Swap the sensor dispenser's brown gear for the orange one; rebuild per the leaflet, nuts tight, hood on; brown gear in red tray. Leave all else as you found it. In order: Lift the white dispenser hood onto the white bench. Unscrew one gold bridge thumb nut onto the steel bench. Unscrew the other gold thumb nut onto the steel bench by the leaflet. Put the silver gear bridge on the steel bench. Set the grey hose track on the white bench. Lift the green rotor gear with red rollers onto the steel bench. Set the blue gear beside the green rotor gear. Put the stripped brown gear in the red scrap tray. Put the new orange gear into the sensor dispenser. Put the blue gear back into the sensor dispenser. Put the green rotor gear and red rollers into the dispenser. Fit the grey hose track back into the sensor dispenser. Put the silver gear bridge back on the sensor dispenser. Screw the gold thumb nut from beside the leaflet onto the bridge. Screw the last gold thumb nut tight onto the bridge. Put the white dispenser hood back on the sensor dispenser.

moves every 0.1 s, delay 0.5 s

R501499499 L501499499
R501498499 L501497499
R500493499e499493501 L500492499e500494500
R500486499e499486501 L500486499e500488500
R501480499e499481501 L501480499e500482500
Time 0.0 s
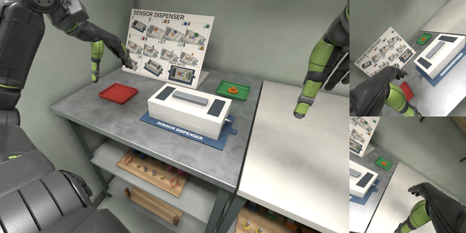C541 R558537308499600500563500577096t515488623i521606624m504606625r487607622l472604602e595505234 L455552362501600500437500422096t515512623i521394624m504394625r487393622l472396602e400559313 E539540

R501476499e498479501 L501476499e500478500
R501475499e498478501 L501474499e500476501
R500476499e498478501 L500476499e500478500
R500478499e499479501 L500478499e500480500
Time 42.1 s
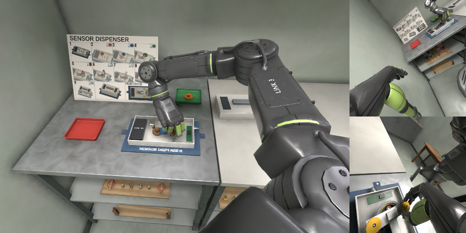C546 R501616346500600500561500421019t514530624i523564625m506564626r490543556l478542551e549546340 L379566215500600501508501400096t515512623i521394624m504394625r487393622l472396602e396575148 E464545

R501499500500502500500t499504499i500498500m500497499
R501499500500505500500t500499500i500501500m500501500
R501499500500520500500t500497500i500503500m500503500e508498499
R501499500500538501500t500496500i500504500m500504500
R501498500499548501500
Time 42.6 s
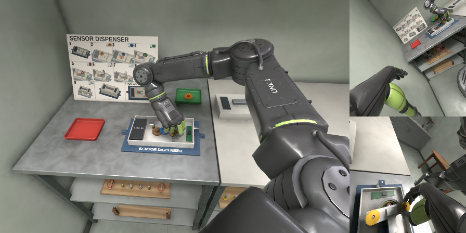C546 R501616346500600500570500429019t514530624i523564625m506564626r490543556l478542551e546546341 L379566215500600501508501400096t515512623i521394624m504394625r487393622l472396602e395575148 E464545

R501499500499551501500e533504495
R502499500499550500500t501499500m500501500r500499502l500499501
R503499500499550500500e541500489
R504499500499552501500t507498501l500499501
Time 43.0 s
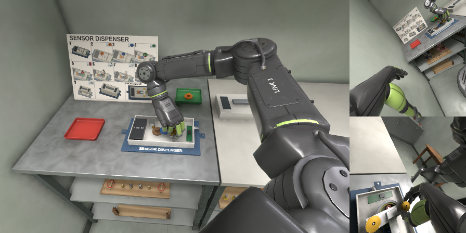C546 R501615345501600500553500415024t514528624i524567625m506567626r490543556l478542551e548545340 L379565215500600501508501400096t515512623i521394624m504394625r487393622l472396602e395574148 E464545

R506499500500552500500t511497502r500500502l500500501
R505499500500551501500t509497501r500499502l501500501e544498479
R502499500500550501500t502499500r500498503l501500502
R501499500499548501500t498500500r500499504
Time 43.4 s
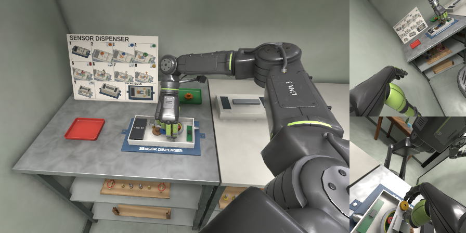C546 R500615345500600500482500402027t507527623i524568625m506569626r490542557l478541551e561547338 L379565215500600501508501400096t515512623i521394624m504394625r487393622l472396602e396575148 E464545

R500499499500543501500r500500502
R500499499500539501500r500500502l500500502
R500499499500535501500
R501499498499533501500r500500502
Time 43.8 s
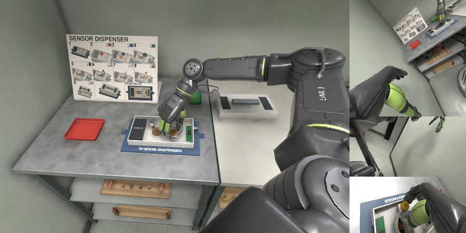C546 R500615346501600500418501442030t518524625i524569625m506569626r490541559l478541553e579547331 L379565215500600501508501400096t515512623i521394624m504394625r487393622l472396602e395575148 E464545

R500499499499532501500r500500502l500500502
R500500499499533500500r500500502
R500500500499534500500r500500502
R499500500500535500500l500500501
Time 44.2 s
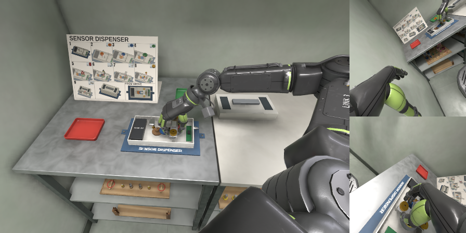C546 R501616346501600500400501502030t515524625i524569625m506569626r490541562l478541555e591548323 L379565215500600501508501400096t515512623i521394624m504394625r487393622l472396602e395575148 E464545

R499500500500538500500
R500500501500542500500e474498519
R500500501499546500500l501499501
R500501501499549500500m501500500e454497527
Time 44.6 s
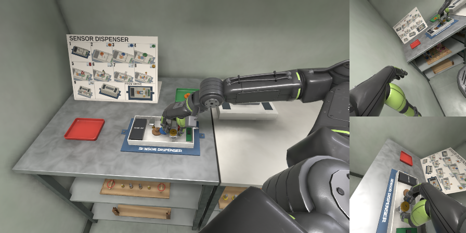C546 R501616345500600499413501550030t515524625i524569625m506569626r490541565l478541557e594548321 L379565215500600501508501400096t515512623i521394624m504394625r487393622l472396602e395575148 E464545

R500501501499551499500m501501500
R501501501499552499500l500499501
R501501500499552499500e447502517
R501501500499551499500
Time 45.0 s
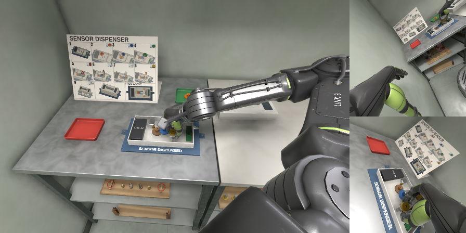C546 R501616345500600500448500586030t515524625i524569625m506569626r490541566l478541558e588549326 L379565215500600501508501400096t515512623i521394624m504394625r487393622l472396602e395575148 E464545

R500500500499544499500i500502501e463500508 Le500499500
R501500499499533499500e472492504
R501499500499520499500
Ri500501500
